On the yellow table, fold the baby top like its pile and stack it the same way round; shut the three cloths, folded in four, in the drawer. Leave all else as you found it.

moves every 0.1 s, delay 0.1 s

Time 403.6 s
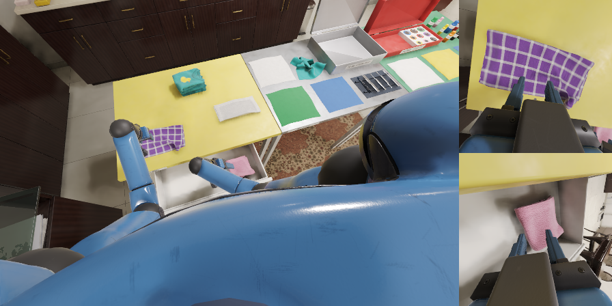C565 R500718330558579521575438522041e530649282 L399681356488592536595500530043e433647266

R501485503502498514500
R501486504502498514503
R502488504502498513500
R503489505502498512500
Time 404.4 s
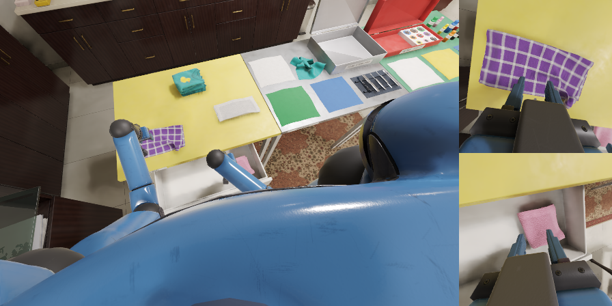C565 R502706333524593528592469525044e549651270 L398681356488592536595501530043e432647266

hold
hold
R505504499498500501506
R511507497496500502515
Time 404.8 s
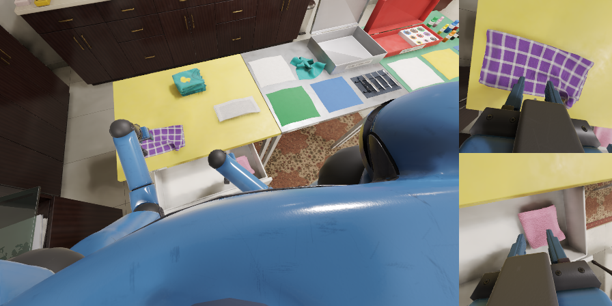C565 R502705333523593529592470526044e549651269 L399681356488592536595501530043e433647266

R517510495495500504500
R520513493493500506525
R520516492492500506500
R518518493492500506517
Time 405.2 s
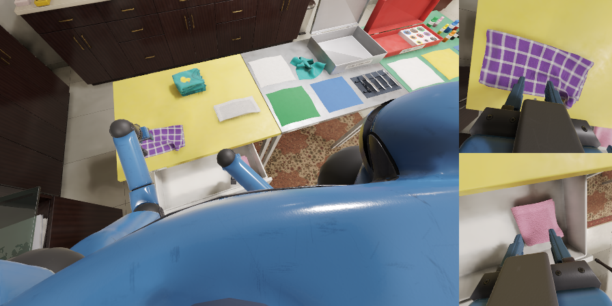C565 R509709330517596521593478528061e553651264 L398681356488592536595501530043e433647266

R515520494492500507500
R512521494492500507500
R509524494492500506500
R508526495492500505500
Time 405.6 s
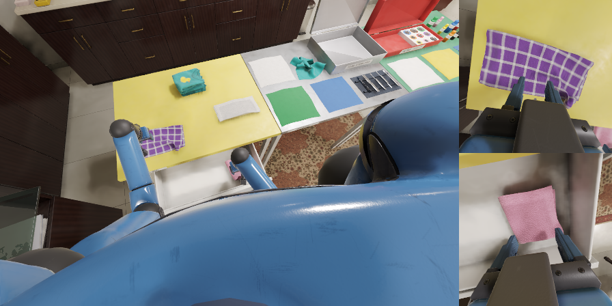C565 R516716327506599509595491530078e555650259 L398681356488592536595501530043e433647266

R505526498494500503500
R502525500496500502503
R500521501
R500516501
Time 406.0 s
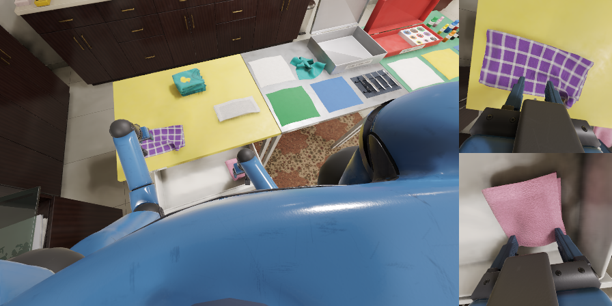C565 R518727325501600500595500530078e552650260 L398681356488592536595501530043e433647266

R500509500
R501506500500500500503
R501506500500500499497
hold
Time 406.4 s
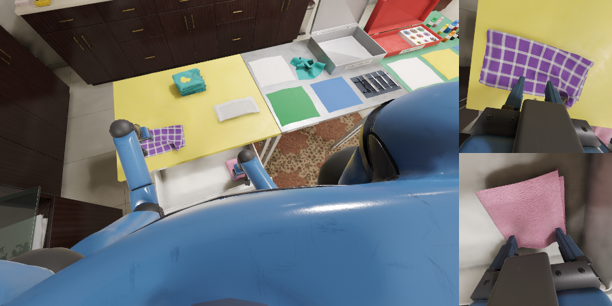C565 R518730326500600500595500530081e552650261 L398681356488592536595501530043e433647266

hold
R500506500500500500509
hold
R501506500499500499500
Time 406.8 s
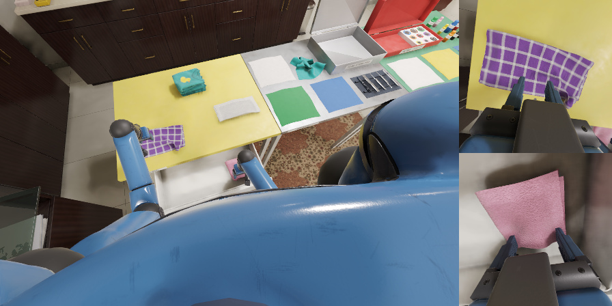C565 R518730325500600500595500530081e552650260 L399682356488592536595501530043e433647266

hold
hold
hold
hold
